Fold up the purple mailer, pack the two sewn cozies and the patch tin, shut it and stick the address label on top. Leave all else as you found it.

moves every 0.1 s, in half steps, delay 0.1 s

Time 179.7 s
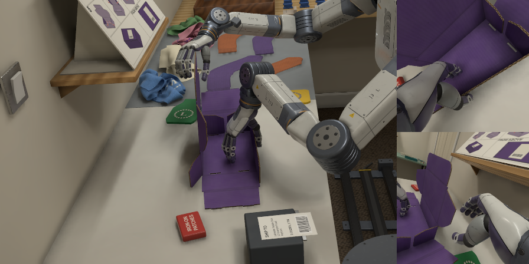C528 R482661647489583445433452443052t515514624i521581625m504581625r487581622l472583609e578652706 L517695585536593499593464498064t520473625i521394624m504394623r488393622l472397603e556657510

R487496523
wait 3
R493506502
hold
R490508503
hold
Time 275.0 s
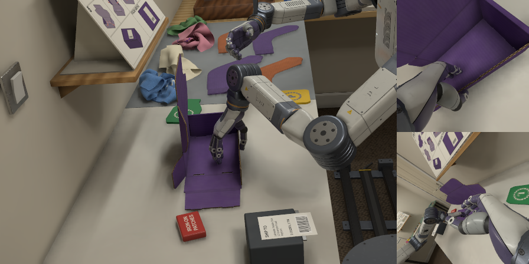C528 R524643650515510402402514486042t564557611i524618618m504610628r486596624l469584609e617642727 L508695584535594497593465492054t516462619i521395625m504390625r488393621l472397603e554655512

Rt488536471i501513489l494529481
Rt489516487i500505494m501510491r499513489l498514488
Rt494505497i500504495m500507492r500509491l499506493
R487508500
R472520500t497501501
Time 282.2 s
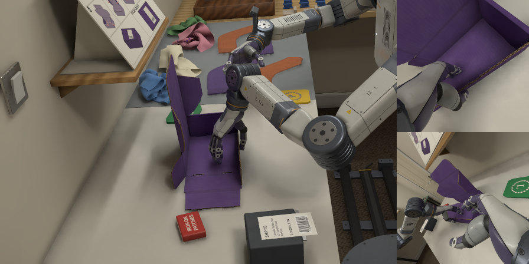C528 R521660641516522404402515487074t515503625i521591625m504595625r487594621l472596606e612648724 L508695584536593497593464492054t516462620i521395624m504390624r488393621l472396602e554655512

R476516429559502507500t500504500i500496500m500495500r500495500 L516464497t499544505m500503501r500501500e491482496
R477518430560504510500t500499500i499500500r500496500 L518438498t500540504m500505501
R474520426564504511500t500508500i500495500m500499500 L514416497501500498500t501527500
R471522425567504510500t500501500i500498500e384518433 L512412492500500504500t501512497e482460487
R464522426569504509500t500511499i500494499m500496499 L506440455503504525500t500506498e509470435
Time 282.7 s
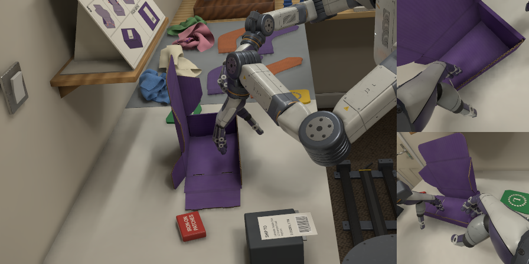C528 R515667624512567427401512496060t515510625i521584626m504586625r487584622l473585609e592643720 L512684583540592496591460492096t515505625i521394624m504393625r488393621l472395602e552651511

R458524429571504510500t500498500i500501500m500498500 L507488408508508548500t500504499e560494375
R453524431572504512500 L510524378510508559500e604510343
R446526435572504512500 L513538368510508559500e632504342
R445526454561502508500 L511544374508508552500e641488359
R449524470549502506500 L507550379506508545500e643470376
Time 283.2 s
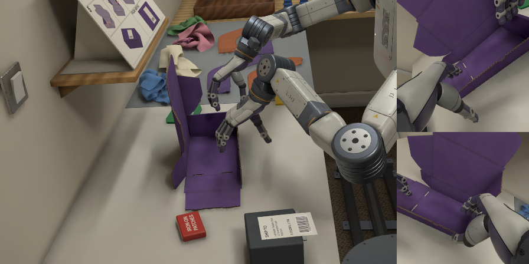C528 R504674609502597476400503504056t515512625i521582626m504583625r487584622l473585609e561644695 L512680562504600500599497486096t515512623i521394624m504394625r488393621l472395602e567648483

R467516485531502503500 L505544397506506536500
L503536418505504527500
R497504501 L501522451503502516500
L499512480
L497502497
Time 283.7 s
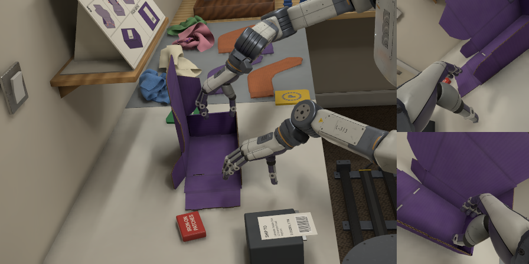C528 R497677606499600500400499506057t515511625i521583626m504583625r487584622l473585609e553641682 L512690539475597505595526482096t515512623i521394624m504394625r488393621l472395602e594641463

R500502500
hold
hold
hold
R502500501
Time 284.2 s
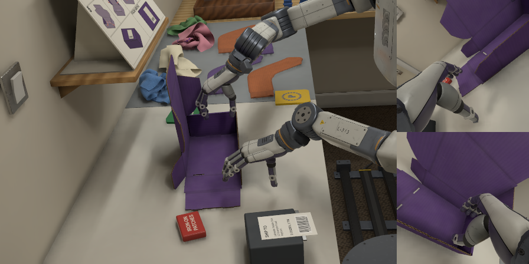C528 R497677606499600500400499506057t515511625i521583626m504583625r487584622l473585609e553641682 L512690538475597505595526482096t515512623i521394624m504394625r488393621l472395602e594641462

R506498500
hold
R504498500
hold
hold
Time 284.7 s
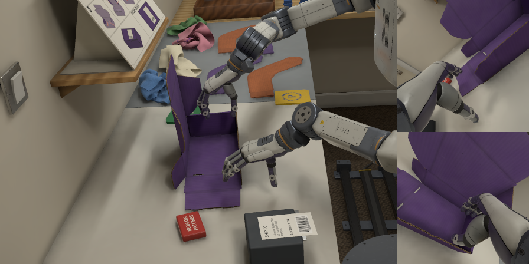C528 R498676606499600500400499506057t515511625i521583626m504583625r487584622l473585609e553641682 L512690539475597505595526482096t515512623i521394624m504394625r488393621l472395602e594641463

R498504499
R496526500
R494550500
R494566500
R492566499
R492566499
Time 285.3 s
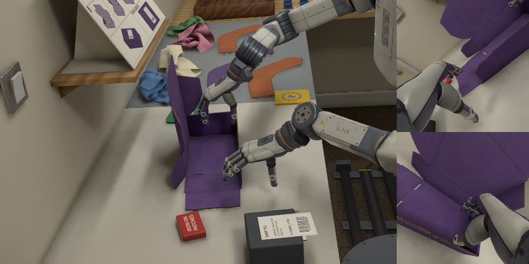C528 R497684606499600500400499506057t515511625i521583626m504583625r487584622l473585609e554645681 L512690539475597505595526482096t515512623i521394624m504394625r488393621l472395602e594641463

R491562501e510520497
R494558500e510516497
R496548500
R500540500
R499532502
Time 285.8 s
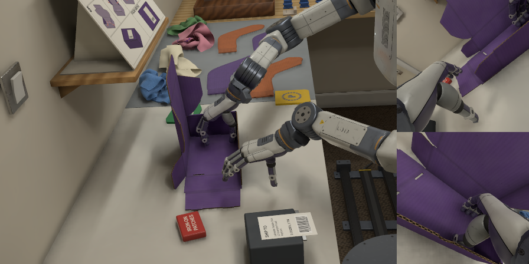C528 R495700605499600500400499505057t515510625i521583626m504583625r487584622l473585609e557650680 L512690539475597505595526482096t515512623i521394624m504394625r488393621l472395602e594641463

R501528503
Rt501501500
R503528503502500501500
Rt501502500
hold
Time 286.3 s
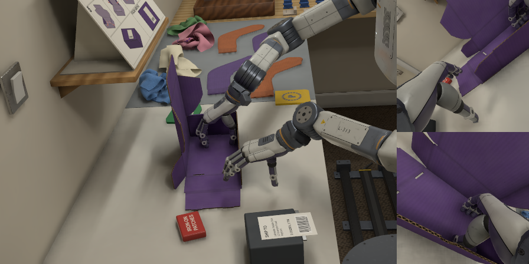C528 R495700605499600499400499505058t514509624i521582625m504582625r487584622l473585609e557650680 L513690539475597505595526482096t515512623i521394624m504394625r488393621l472395602e594641463

R503528503 Lt505497501i501498499m500499500
Rt502503501 Lt533476502i501492497m500492499r500497500
Rm500501501 L496502500t557446489i503477487m500478494r499488496l497496498
Lt554420469i504470480m500468488r497479491l494493495
Lt518411453i505473478m500468484r495468479l491488490
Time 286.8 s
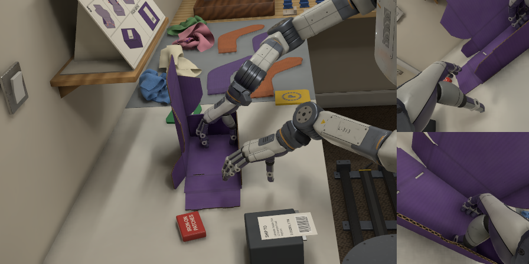C528 R495700605499600499400499505058t514510624i521583625m504583625r487584622l473585609e557650680 L513690539475597505595526482085t560480621i523380617m504379623r487386619l471393601e594641463

Lt488432460m500475483l491486486
Rt502503501 Lt479462477l494489489
Lt489489493i499502502m500495496
Rt502504501 Lt495506506i494521518m500522515r500508507l499498498
Lt493521513i490553529m499570519r502546521l501519511
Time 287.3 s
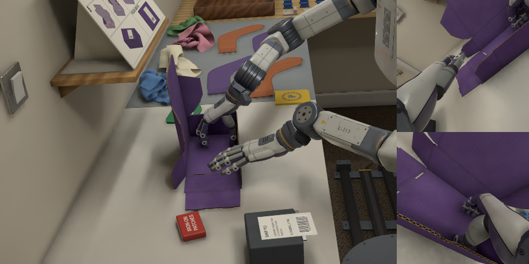C528 R495700605499600499400499505058t514510625i521583626m504583625r487584622l473585609e557650680 L513690539475597505595526482029t560399575i526360601m504349605r482357600l462382591e594641463

Rt503504500 Lt482534512i492580523m501600487r506589503l509559509
Lt470543502i497574508m502582458r507590465l515577481
Lt471537494i500545498m502540455r505556446l512557459
Lm501509477l509522460
Li500504499m501502493l504502481
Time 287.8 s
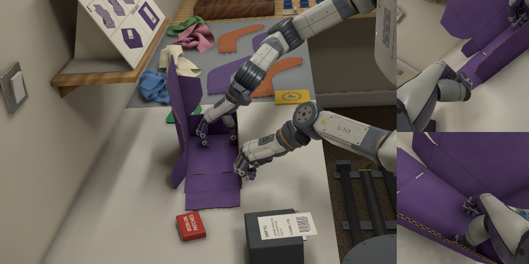C528 R495700605499600499400499505058t515510624i521583626m504583625r487584622l473585609e557650680 L513690539475597505595526482000t533443586i517447626m505455584r489458581l474459579e594641463

Lt494504496m501500495
L480502503501504503500t497502498i500503499m500500496l500500498
L453502506506508507500l500500499
L417504505513516511500t499501499
Rt503504500m501500501 L386508502517524517500
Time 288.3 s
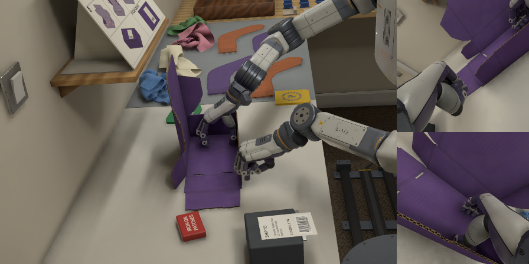C528 R495700605499600499400499505058t515510624i521583626m504583625r487584622l473585609e557650680 L507689540472596508593529479000t521456581i517452625m506456574r490460566l478461560e592642464

L365512500520530520500
L360516503524534522500
Rt503505501 L361516512524530522500
L367516525520526520500
Rm500501501 L379514531515520516500
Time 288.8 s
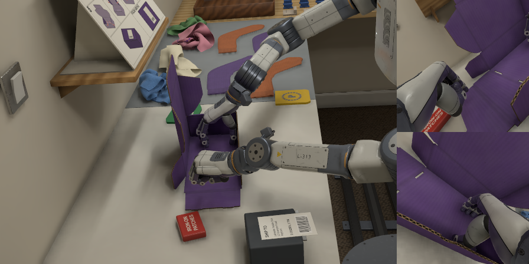C528 R495700605499600500400499505058t515510624i521583626m505583625r487584622l473585609e557650680 L479692541463588530581547465000t521456580i517452625m506456574r490460566l478461560e580642470

L396510531510514512500e401462570
L424508525507510509500
Rt503506500 L462508516
Rm499501500
hold
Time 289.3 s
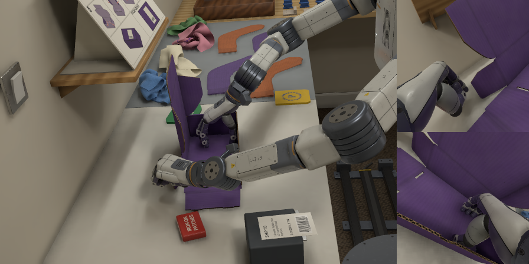C528 R495700605499600499400499505058t515510625i521583626m504583625r487584622l473585609e557651680 L458693549459580543572558460000t521456580i517452625m506456574r490460566l478461560e559634484

hold
hold
hold
L496506500
L494508500
Rt504505500m500500501 L492510499
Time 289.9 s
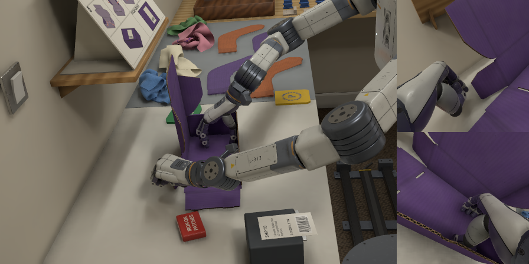C528 R495700605499600499400499505058t515511624i521583626m504584625r487584622l473585609e557651680 L458693549459580543572558461000t521456580i517452625m506456574r490460566l478461560e559635484

hold
Rm500499501
Rt504506500
hold
L495506507
L494512534
L497518554
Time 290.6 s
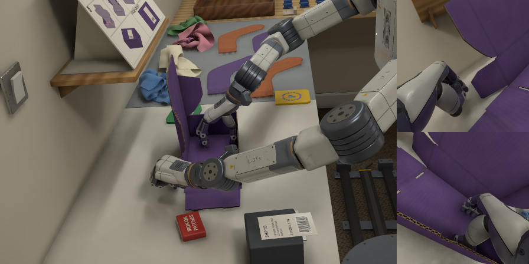C528 R495700605499600499400499505058t515510624i521583626m504583625r487584622l473585609e557651680 L457694549459580542572558461000t521456580i517452625m506456574r490460566l478461560e558636486

Rt505506501 L513520539
L533514508
L554508482
L567502482
Rt504507500 L572500495
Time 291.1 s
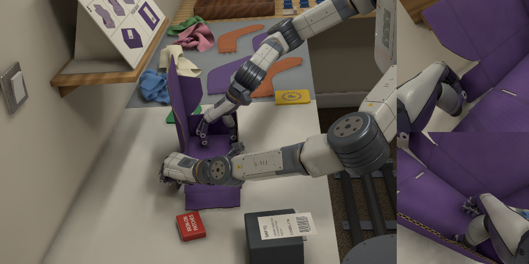C528 R495700605499600499400499505058t515510625i521583626m504583625r487584622l473585609e557651680 L465696554459581542572558461000t521456580i517452625m506456574r490460566l478461560e567644481

L572498514
L566500535
L556502551498502499500
Rm500499500 L537504565492502499500
Rt505507500 L521506574484504503500
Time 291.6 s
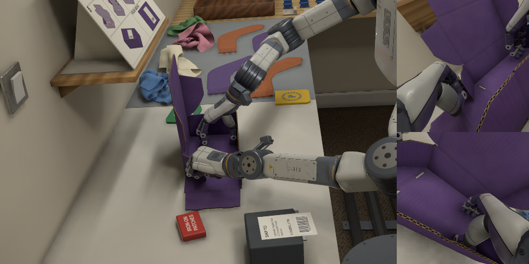C528 R495700605499600499400499505057t515511624i521583626m504583625r487584622l473585609e557651680 L481695559459581542572557460000t521456580i517452625m506456574r490460566l478461560e579654478

L503510582469510508500
L487514581460514515500
L469516576458516527500
L464522561465514532500
L471516536479510522500
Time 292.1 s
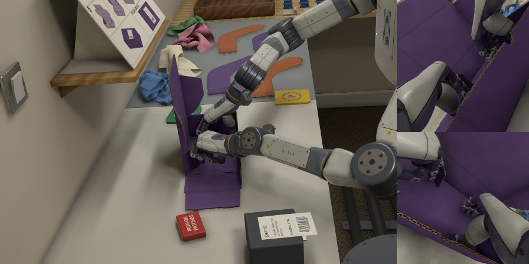C528 R495700605499600499400499505057t515511624i521583626m504584625r487584622l473585609e557651680 L480698579450584522559551438000t521456580i517453624m506457574r490460566l478461560e572663493

L484508513
L494504500499500502500
hold
hold
hold
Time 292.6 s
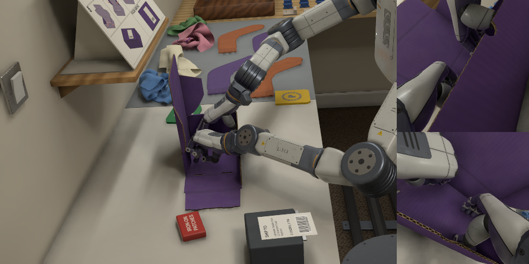C528 R495700605499600499400499505057t515511624i521583626m504584625r487584622l473585609e557651680 L478699582445581518554552433000t521456580i517453624m506456574r490460566l478461560e571665495

hold
Rm500498500
hold
hold
Rm500498501
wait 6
Rm500498500
Rt504507500
hold
hold
hold
Lr500499499
hold
hold
hold
Rt504508501m499498501 Lr500500501
hold
Lr500501501
hold
Rm500498500
Rt504507500 L507502481509496488500
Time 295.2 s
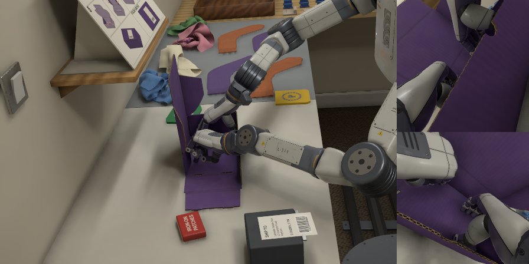C528 R495700605499600499400499505057t515511625i521583626m504583626r487584622l473585609e557651680 L478699582445581518554552434000t521456580i517452624m506456574r490460566l478461560e571665495

L525500450523488472500
Rt504507499 L528498421538484467500
Rm500498500 L518498406547484473500
L506490404533490485500
L506482410507500494500
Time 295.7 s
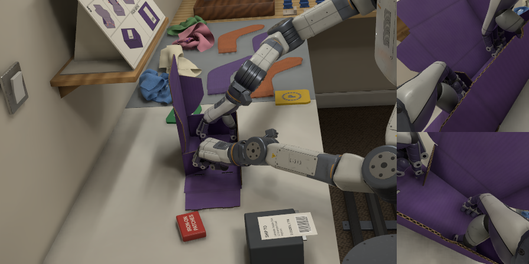C528 R495700605499600499400499505058t515510624i521583626m504583625r487584622l473585609e557651680 L484698567458584535570555454000t521456580i517452624m506456574r490460566l478461560e579661484

L510478429487510500500
Rt504508500 L515486450485514499500
L517494466489516496500
L519496471489518494500
L518496470489518494500
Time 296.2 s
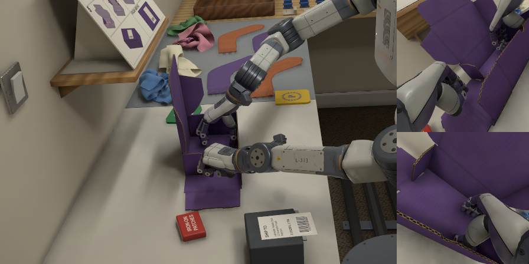C528 R495700605499600499400499505058t515510624i521583626m504583625r487584622l473585609e557651680 L488693552462586533566550444000t521456580i517452624m506456574r490460566l478461560e580642470

L520500475491520495500
Rt505509501 L523502479493520495500
L525504479494520493500
L527506480493522491500
L525504479492522493500e475430516
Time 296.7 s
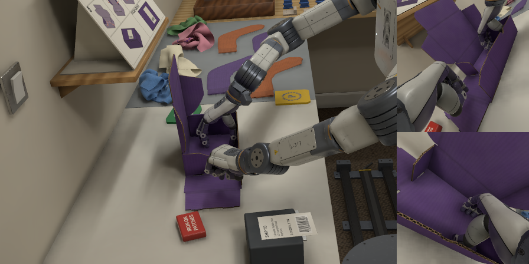C528 R495700605499600499400499505057t515511625i521583626m504583625r487584622l473585609e557651680 L496692546472590533556543430000t521456580i517452624m506456574r490460566l478461560e570612468

L538506489488528493500e488444510
L563512502482540496500e489450511
L572516529478540507500e499476502
L564516558476530523500e510518491
L523514558478518524500e495526502
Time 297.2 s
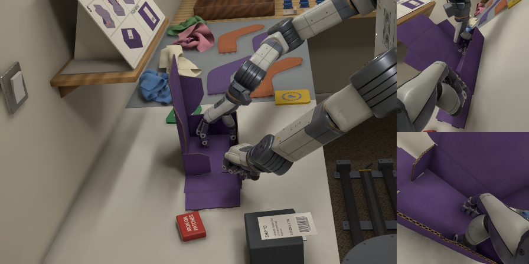C528 R495700605500600499400500505057t515511625i521583626m504583625r487584622l473585609e557651680 L511694550476594526533533412000t521456580i517452624m506456574r490460566l478461560e570605469

Rt504508500 L470508527483508511500e466492528
L429506512484502498500
Rt504507499m500499500 L416504518481500493500
L423504535483500494500
L432502549489500496500
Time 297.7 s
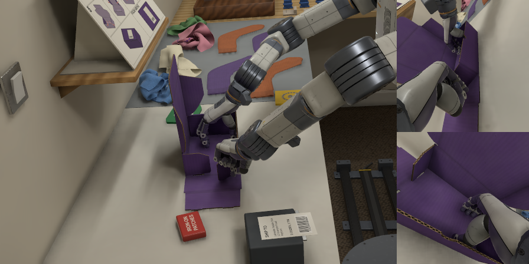C528 R495700605500600499400500505056t515511624i521583625m504582625r487584622l473585609e557650680 L500695555474596514528521407000t521456580i517452624m506457574r490460566l478461560e559600479

L451502563493498497500m501500500
L469502572493498497500
Rm500501501 L486502572493500491500
Rt504508500i500501500 L497504559491502484500i500499500e468468580
L505504549491502478500m499500500e477474566
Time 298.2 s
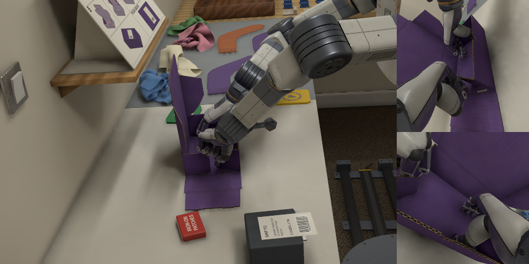C528 R495700605499600499400499505057t515511624i521583625m504582625r487584622l473585609e557650680 L492695571481598507529512405000t521456580i517453624m507457574r490460566l478461560e545593502

Rm500501501 L510504542493502472500i500499500e481488557
Rm500502501 L521504542502502456500e483498551
Rt504508501 L531506542509504443500e482522542
L525506529509502454500e487528523
hold
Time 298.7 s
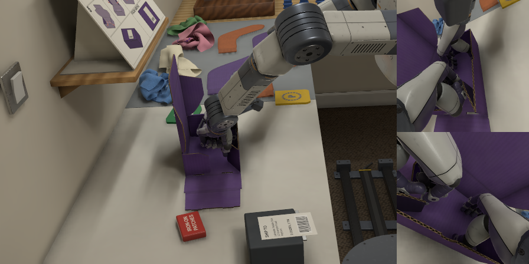C528 R495700605499600499400499505057t515511624i521583625m504582625r487584622l473585609e557651680 L499695581512599508529504404000t521456580i517452624m506457574r490460566l478461560e541593513

Rm500502501
hold
Rt504507500
Rm500503501
Li500501500
hold
Rt504506500
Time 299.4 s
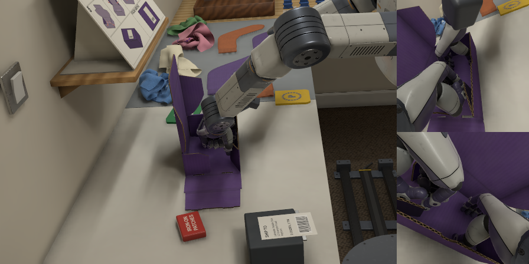C528 R495700605499600499400499505056t515511625i521583625m504582625r487584622l473585609e557651680 L500695581517598509530504405000t521456580i517452624m506457574r490460566l478461560e540595513

Li500502499
hold
L485504490497500514500i500502499
Rm500504501 L468502471492498540500i500502499e514488463
L458502446494496555500e526502424
L464500426502496556500
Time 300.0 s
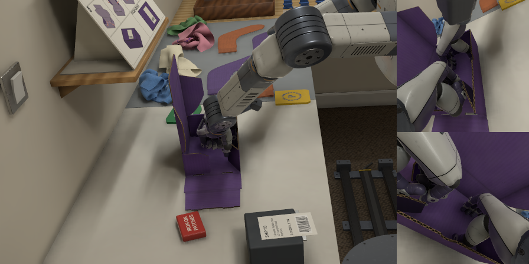C528 R495700605499600499400499505056t515511624i521583625m504582625r487584622l473585609e557651680 L496695578500600506530505405000t521456580i518455623m506457574r490460566l478461560e543594507

Rt504505500 L478500411510492540500i500501500
L494498408512488513500
L500492410512478490500
Rt504505500 L495482417515462471500i499497501
L490476419515450471500i499496501
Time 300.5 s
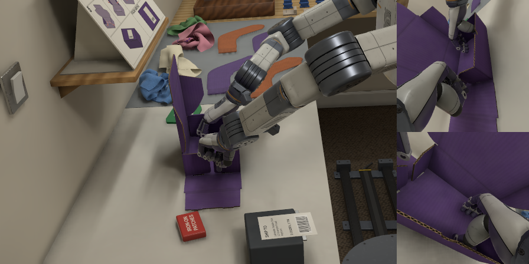C528 R495700605499600499400499505057t515511624i521583625m504582625r487584622l473585609e557650680 L493694559480597511536518408000t521456580i518456623m506457574r490460566l478461560e553599486

L484474419508442484500
Rm500505501 L486480435502452494500
L489490466501474498500i500502500
hold
Rt504504501 L494506500i500502500
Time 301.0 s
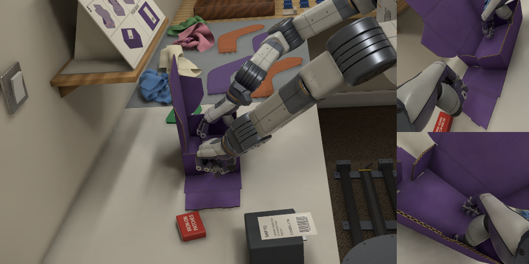C528 R495700605499600499400499505057t515511624i521583625m504583625r487584622l473585609e557651680 L491688542487598513570518431000t521456580i517453624m506457574r490460566l478461560e560592479

Li500498501
hold
Lt500499508i499490503
Lt498508529i497472505
Rm500505501 Lt496532542i498456502
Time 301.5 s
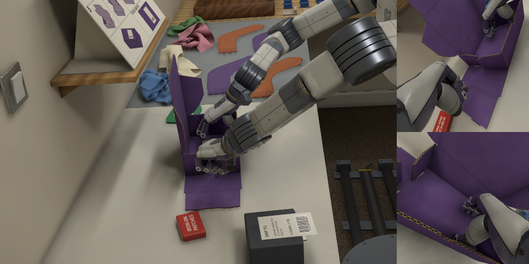C528 R495700605499600499400500505057t515511625i521583625m504583625r487584622l473585609e557650680 L491688542488598513570518431000t521456582i517451625m506457574r490460566l478461560e560592479

Rt503504500 Lt495550535i499455498l501500500
L496504500500500500500t496548516i500465495
Rt503503500 Lt498528501
Lt499512497
hold
